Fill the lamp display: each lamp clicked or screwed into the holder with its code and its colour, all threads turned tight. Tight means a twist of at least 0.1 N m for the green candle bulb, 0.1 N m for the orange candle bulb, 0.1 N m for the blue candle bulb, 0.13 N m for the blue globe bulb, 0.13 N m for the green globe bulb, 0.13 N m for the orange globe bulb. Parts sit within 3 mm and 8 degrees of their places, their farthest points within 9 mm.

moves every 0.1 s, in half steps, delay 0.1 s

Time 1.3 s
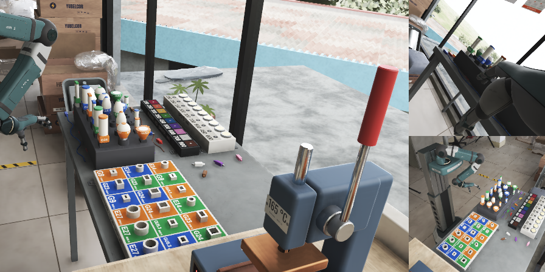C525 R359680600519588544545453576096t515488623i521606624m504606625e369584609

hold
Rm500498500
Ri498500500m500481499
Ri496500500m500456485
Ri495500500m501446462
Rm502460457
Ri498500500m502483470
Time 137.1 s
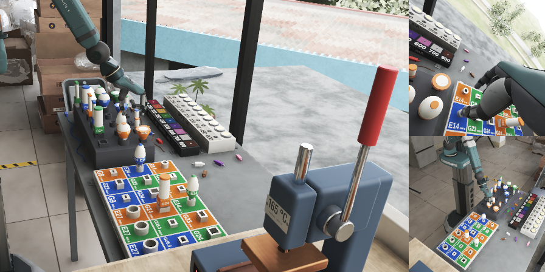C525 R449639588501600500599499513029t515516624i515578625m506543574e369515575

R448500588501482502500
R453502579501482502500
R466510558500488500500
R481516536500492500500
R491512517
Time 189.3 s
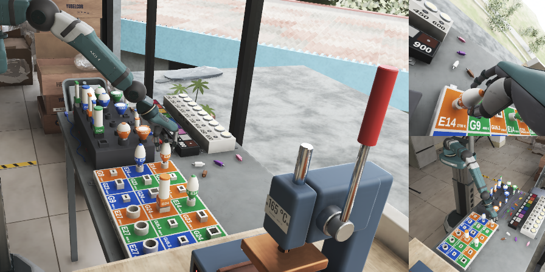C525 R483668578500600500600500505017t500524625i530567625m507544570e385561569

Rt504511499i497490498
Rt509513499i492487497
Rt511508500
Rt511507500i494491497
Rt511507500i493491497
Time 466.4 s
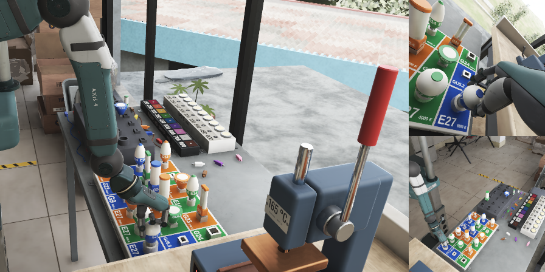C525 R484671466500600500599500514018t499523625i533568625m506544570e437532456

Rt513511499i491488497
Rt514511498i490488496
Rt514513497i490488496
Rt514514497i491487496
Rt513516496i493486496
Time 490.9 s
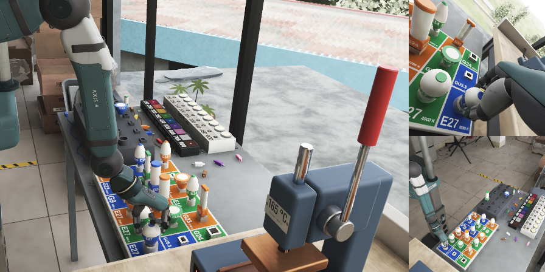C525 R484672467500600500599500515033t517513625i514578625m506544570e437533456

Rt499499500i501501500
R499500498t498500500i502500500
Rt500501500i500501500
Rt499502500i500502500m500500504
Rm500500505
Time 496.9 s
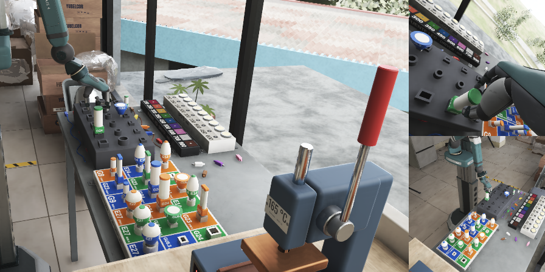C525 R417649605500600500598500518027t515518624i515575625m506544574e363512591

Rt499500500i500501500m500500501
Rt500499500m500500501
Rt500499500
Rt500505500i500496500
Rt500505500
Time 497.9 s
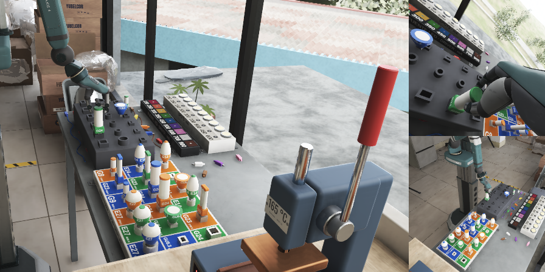C525 R417649605500600500598500518017t515525625i515569626m506544575e364513591

Rt500507498i501492498m500500498
Rt501513497i502488497m500500497
Rt501514497i502487497m500500497
R500496500t501514497i501487497m500500497
R500486500i501486496m500500497
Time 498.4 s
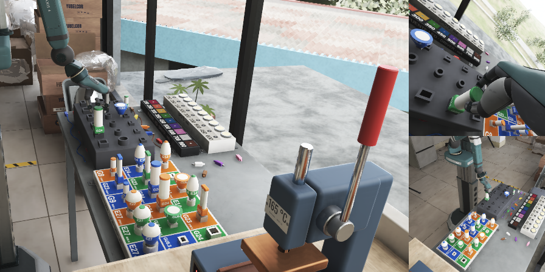C525 R417649605500600500598500518015t515526624i516567625m506544571e364512591

R500472500m500500497
R503450501m500500497
R507434501
R519430501m500500497
R535438501
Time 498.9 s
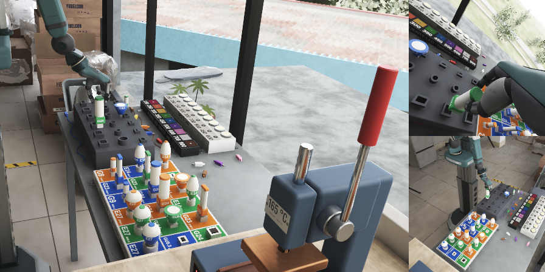C525 R419636605501600500598499518015t515526624i515567625m507544567e355503589

R557454503m500500497
R575470506
R589486508500502500500
R598496507m500501499
R604498506500502500500
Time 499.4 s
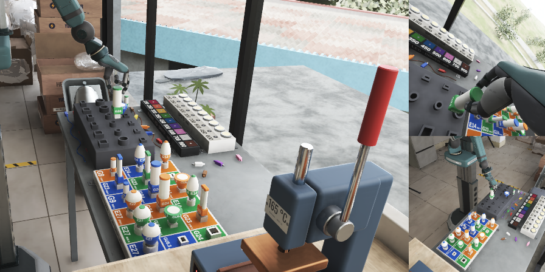C525 R440629607500600500599500517015t515526624i515567625m507544564e359506589

R604498506
R600500506
R592500506
R571500504
R548498503502502499500
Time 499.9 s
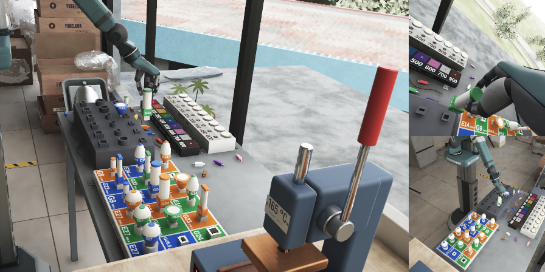C525 R465629608499600499599501516015t515526624i515567625m507545563e369520590

R523498501
hold
hold
hold
hold
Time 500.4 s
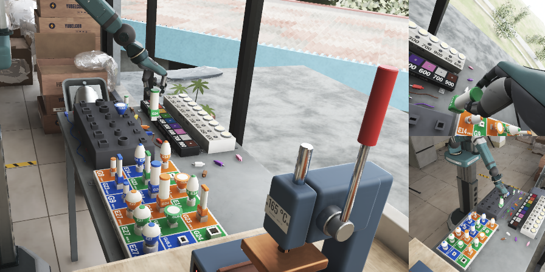C525 R468629609499600500599501515015t515526624i515567625m507545563e371522590

hold
B502500500
B507500500
B514500500
B522500501
B530500501
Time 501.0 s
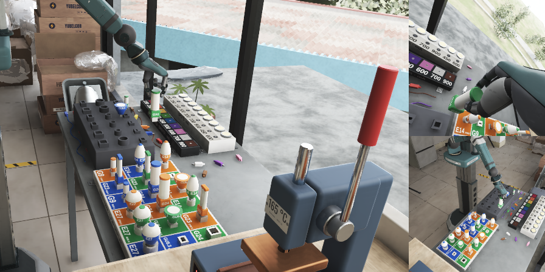C525 R470629604500600500599500515015t515526624i515567625m507545563e373522585

B538500501
B544500502
B549500502
B555500502
B559500502
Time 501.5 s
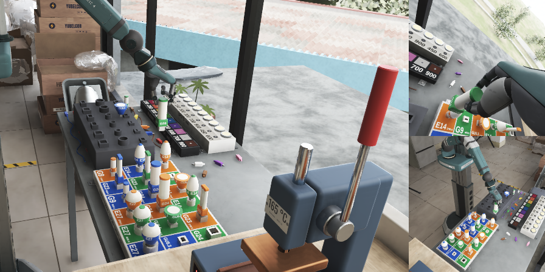C525 R480629582500600500599500516015t515526624i515567625m507545563e383522563

B564500503
B567500503
B570500503
B571500502
B572500502
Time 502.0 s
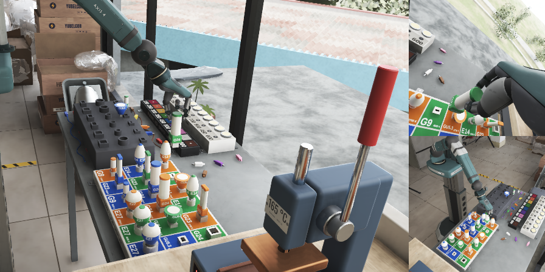C525 R495629550500600500599500516015t515526624i515567625m507545563e398522530

B572500503
B571500503
B570500503
B567500502
B563500502
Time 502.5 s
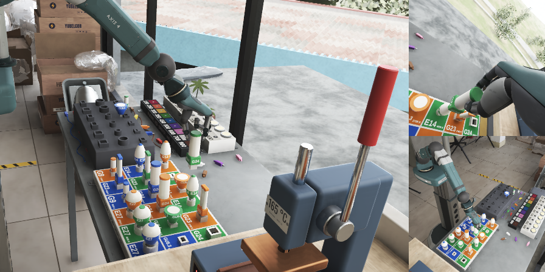C525 R511629517499600500599500517015t515526624i515567625m507545563e414522497

B559500502
B554500502
B549500502
B543500502
Rt500514496 B536500501
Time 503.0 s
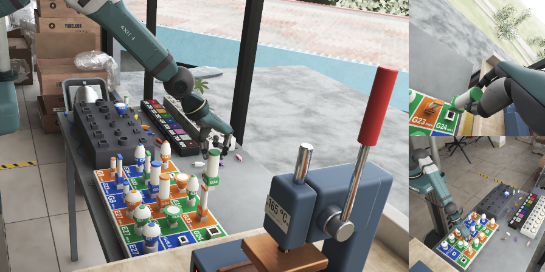C525 R523629493499600500598500518015t515526624i515567625m507545563e426522471

B529500501
B522500501
B514500501
B506500500
hold
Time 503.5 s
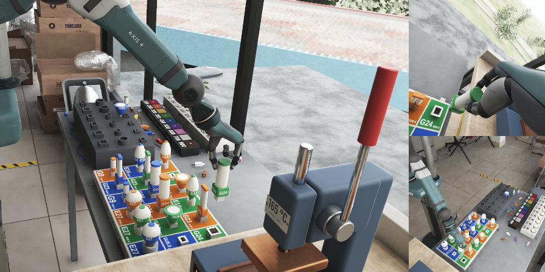C525 R527629484499600500598501518015t515526624i515567625m507545563e430522462

hold
hold
hold
hold
hold
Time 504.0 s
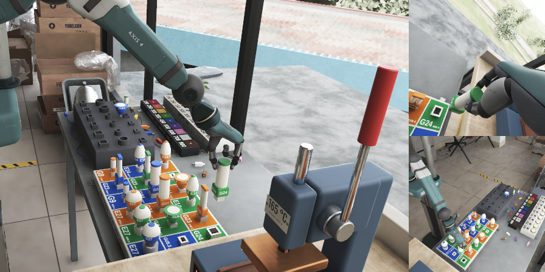C525 R527629484500600500598500518015t515526624i515567625m507545563e430522462

hold
R498524505
R499552510500498500500
R496578514
R497592515501498497500
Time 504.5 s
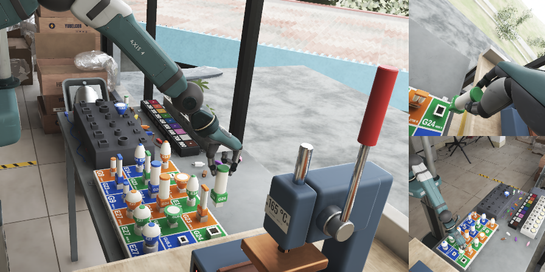C525 R526639486499600500598501519015t515526624i515567625m507545563e433528464

R497586511
R497572504
R499550498500500500500
R499532498
R500514500
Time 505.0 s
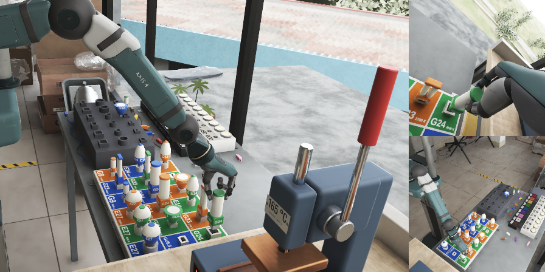C525 R526656487500600500598500520015t515526624i515567625m507545563e438541465

hold
hold
R497500499
R499504498
R499508498
R499510498
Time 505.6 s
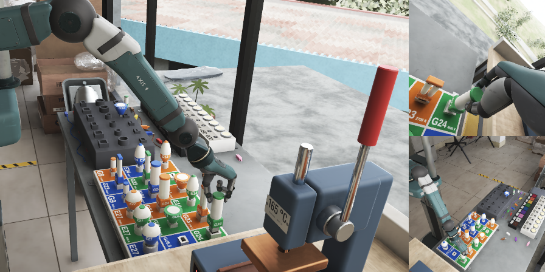C525 R526657487500600500598500520015t515526624i515567625m507545563e438542465

R500510500
R500510500
R500510500
R500510500
R500510500
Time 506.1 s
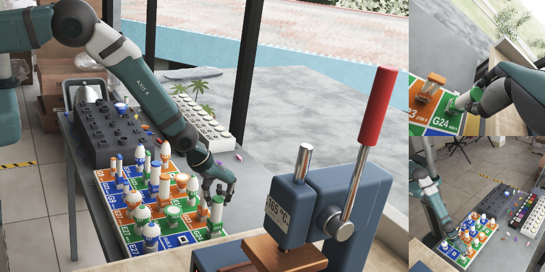C525 R526660487500600500598500520015t515526624i515567625m507545563e439544465

R500510500
R499508498
R497508499
hold
hold
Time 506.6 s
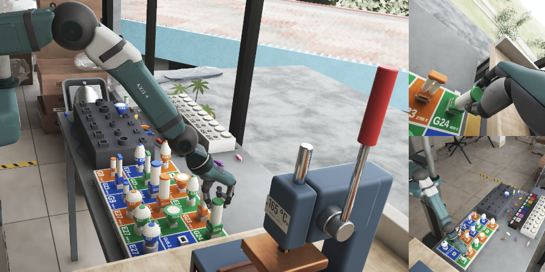C525 R526662487501600500598499520015t514526624i515567625m507545563e439545465

hold
R497512499t502521494i503481494
R497516499t503523493i504478493
Rt503524493i504478492
Ri503477492
hold
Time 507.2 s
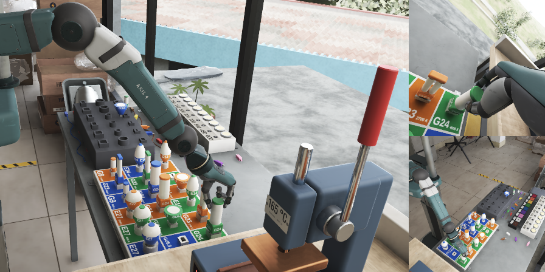C525 R526662487501600500598499520014t515526624i516566625m507545563e439546465

hold
R497518499t504530489i505472489
R497522499t504532488i505470488
R497524499
R498526501i505470487
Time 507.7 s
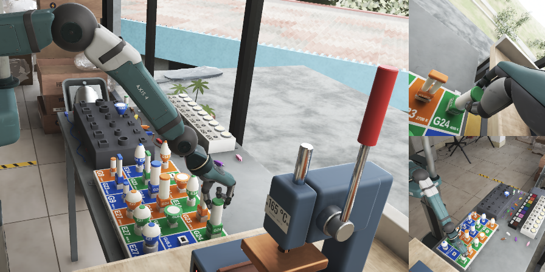C525 R526662487501600500598499519014t516527624i518566625m507545563e439546465

R499528503
hold
hold
R497526499
R497524499
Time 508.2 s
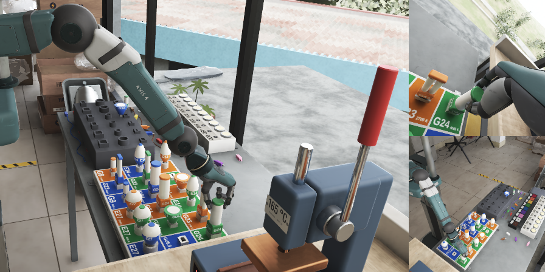C525 R526662487501600500598499520014t514526624i515566624m507545563e439547466

R497512499
R497500499
R498498501
hold
hold
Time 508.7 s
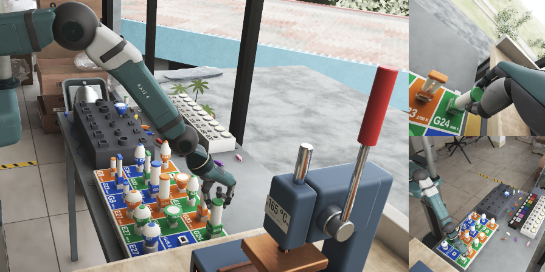C525 R526662487500600500598500520014t514526624i515566624m507545563e439545465

R500498500
R500496500
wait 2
R498498501t502517495i503484495
Rt500501500i500499500
Rt500498500i500502500
R500492500t500496500i500504500
R499476498t501492500i500508500m500499503
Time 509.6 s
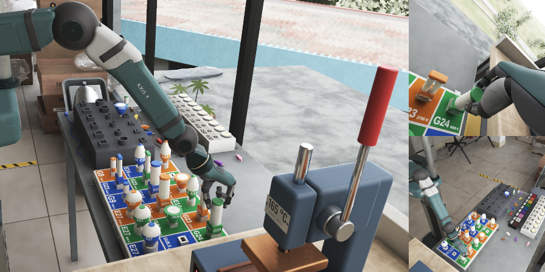C525 R526661487500600500598500520018t514524624i515569625m507545563e439545466

R497458499t501492500i500508500m500499506
R486452508500498500500t501496500i500504500m500500506
R476458518500496500500m500500506
R470476524500494500500t500501500m500500505
R470492524
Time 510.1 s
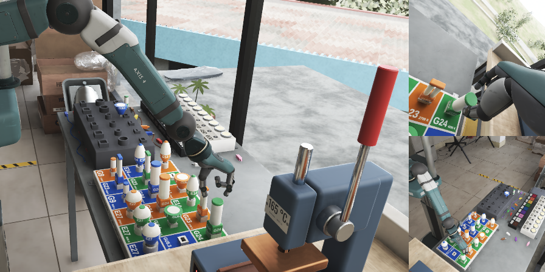C525 R523651490501600500598499522028t515517624i515576625m507544571e435534467

R478500514501496502500m500500502
hold
R498500501500500500500
R500500500500500500500
hold
R500500500 B497500500
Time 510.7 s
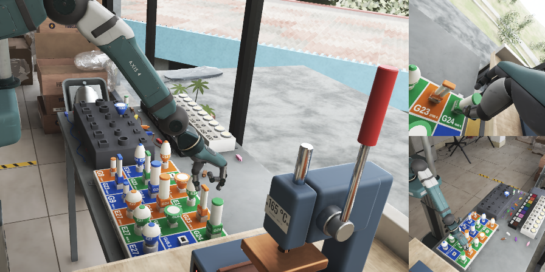C525 R519651492500600500597500524027t515518624i515576625m507544574e435533468

B492500500
B486500500
B480500500
B475500500
B470500500
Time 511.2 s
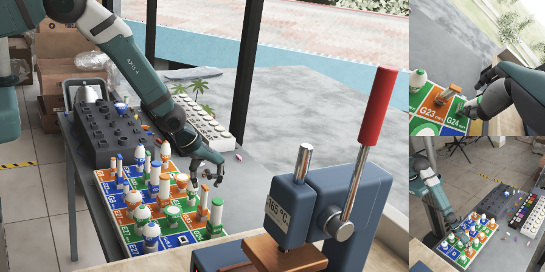C525 R516651498500600500597500524027t515518624i515576625m507544574e431533475

B464500500
B459500500
B454500500
B450500500
B446500499
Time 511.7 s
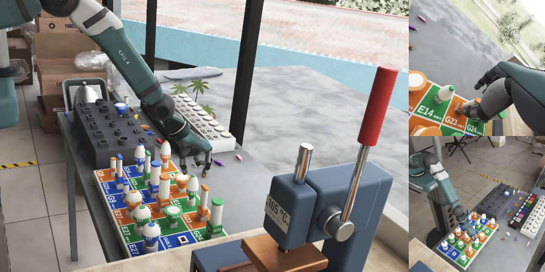C525 R507651518500600500597500524027t515518624i515576625m507544574e421533496

B442500499
B439500500
B435500500
B433500500
B430500500
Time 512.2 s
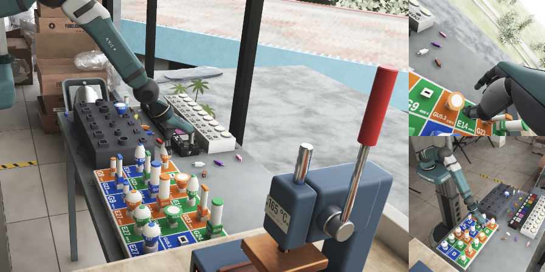C525 R493651547500600500597500524027t515518624i515576625m507544574e406533526

B429500500
B427500500
B426500500
B425500500
B426500500
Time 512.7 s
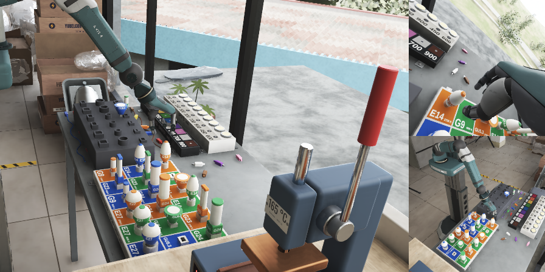C525 R476651583500600500597500524027t515518624i515576625m507544574e389533562

B426500500
B427500500
B428500500
B429500499
B432500499
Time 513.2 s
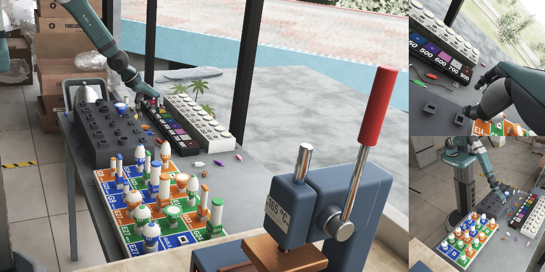C525 R459651618500600500597500524027t515518624i515576625m507544574e372533597

B435500500
B438500500
B440500500
B444500500
B448500500
